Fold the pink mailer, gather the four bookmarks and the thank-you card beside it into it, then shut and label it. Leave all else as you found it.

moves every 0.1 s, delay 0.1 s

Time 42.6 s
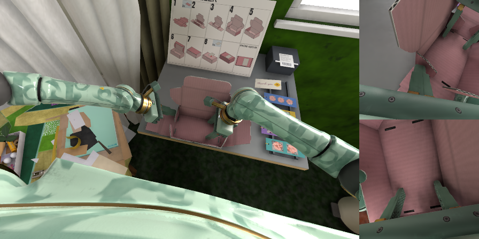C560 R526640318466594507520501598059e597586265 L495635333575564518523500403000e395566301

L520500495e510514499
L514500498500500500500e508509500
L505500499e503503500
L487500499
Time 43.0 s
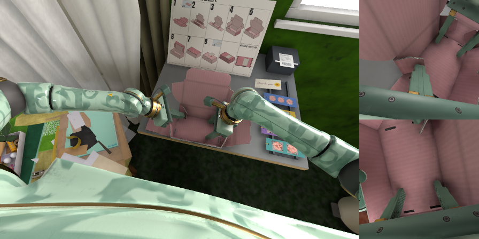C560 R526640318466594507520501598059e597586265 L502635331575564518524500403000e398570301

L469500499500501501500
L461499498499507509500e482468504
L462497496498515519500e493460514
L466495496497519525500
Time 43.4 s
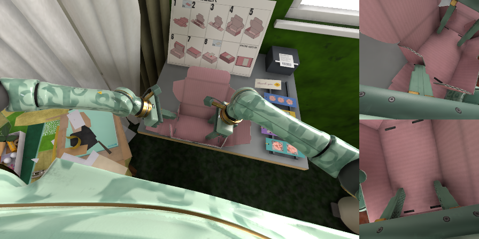C560 R526640318466594507520500598059e597586265 L489634330569571513518501402000e391558302

L470495497498519528540
L475497498500517528540
L480497499501514527540
L484497500502511524540
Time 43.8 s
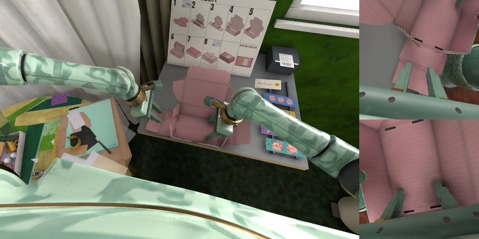C560 R526640318466594507520501598059e597586265 L477633328538593498492502400054e397548309

L487498501502509520540
L492499501501505512530
L497499501500502505500
hold
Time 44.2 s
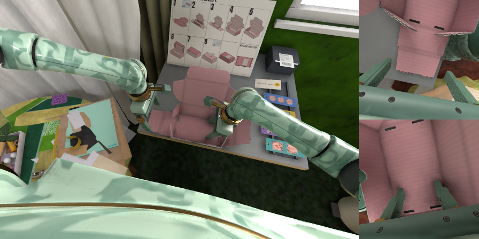C560 R526640318466594507521501598059e597586265 L472632328515599497481500402110e402545313

hold
L499508500501500504500
L498516500502500508500
L498518501502500508500
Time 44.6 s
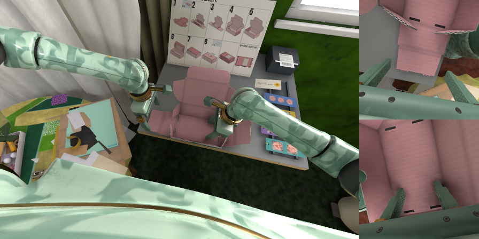C560 R526640318466594507520501598059e597586265 L472634328510599498481500402110e405546315

L498515501501500507500
L498512500
L499510500
L500507500
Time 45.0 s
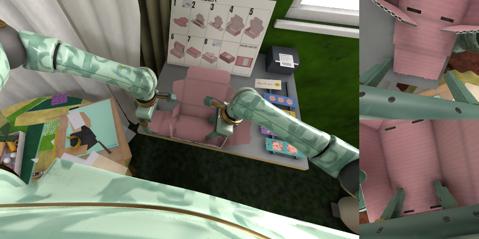C560 R526640318466594507520501598059e597586265 L471641328502600499481499402110e409549316

L500505500
hold
hold
hold
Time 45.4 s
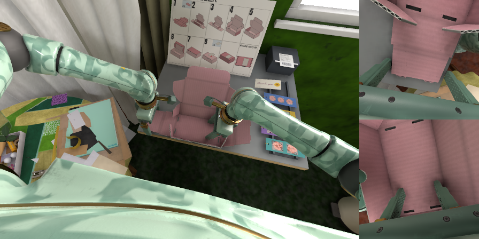C560 R526640318466594507521500598059e597586265 L471642328502600500481500402110e409549316

hold
L500502500499500500483
hold
hold
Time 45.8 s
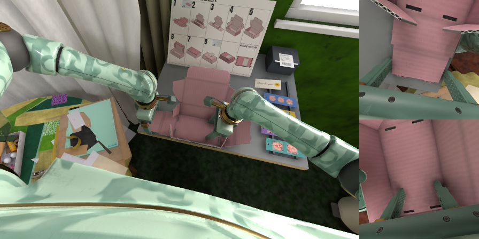C560 R526640318466594507520500598059e597586265 L471642329502600500481501402098e409549316

hold
hold
L500502499499500500492
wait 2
L501495499499500499500
L502488499498500498500
L505479499498500496500e492487499
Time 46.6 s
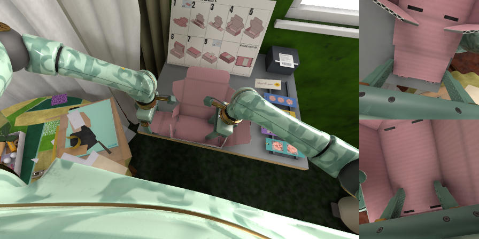C560 R526640318466594506520501598059e597586264 L471641328503600500481501402098e408548316

L508472498498500494500e491483499
L515469497498500493500
L520470496498500493500
L525473495498501494500
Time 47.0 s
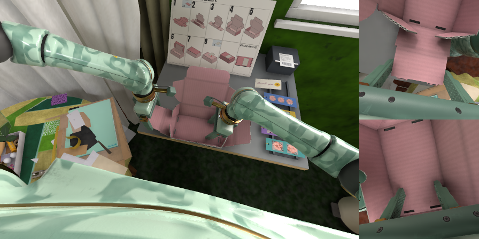C560 R526640318466594506520501598059e597586265 L476629327511599498481500402098e406542316

L529476495499501494490
L531482494499501494500
L531488494499501494500
L527494495499500494500
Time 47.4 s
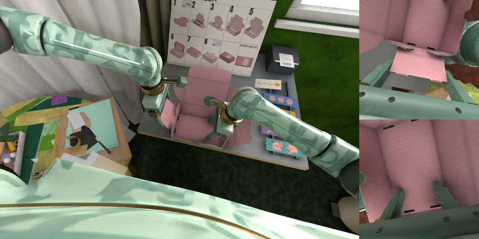C560 R526640318466594507520501598059e597586265 L488620325519598496481500402098e412540319

L523497496499500495500
L513500497
L504501499500501498500
hold
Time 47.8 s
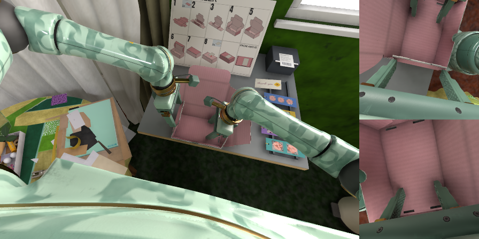C560 R526640318466594507520501598059e597586265 L496619323523597495481500402088e415541320

hold
hold
L500501500500500500522
hold
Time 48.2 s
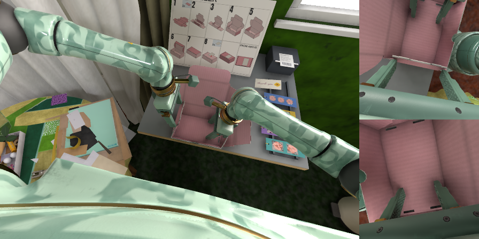C560 R526640318466594506520501598059e597586265 L496619323524597495480500402091e415541320

hold
hold
hold
hold
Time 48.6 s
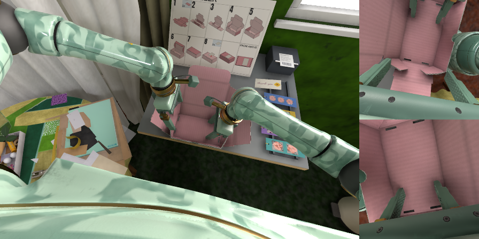C560 R526640318466594507520501598059e597586265 L496620323524597495480500402110e415541320

R500501500 L495496502499495498500
R500487500500500498500 L483489504497485493500
R503470499500500497500 L472485506494476489500
R507458498500500496500 L468489505490471488500
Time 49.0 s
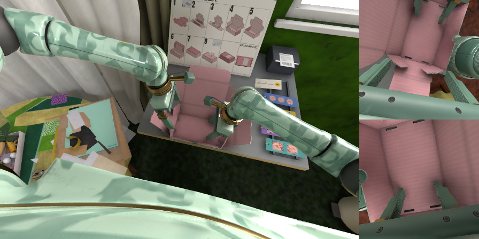C561 R526636317468595506520501598060e598583266 L491616324532595496495498400110e402540314

R515462496499501495540 L469495505487469489460
R526476494499500496540 L472501505485468490460
R530491493499500498540 L474505505485468491460
R524503494499500498517 L474506505485468491460e473502474
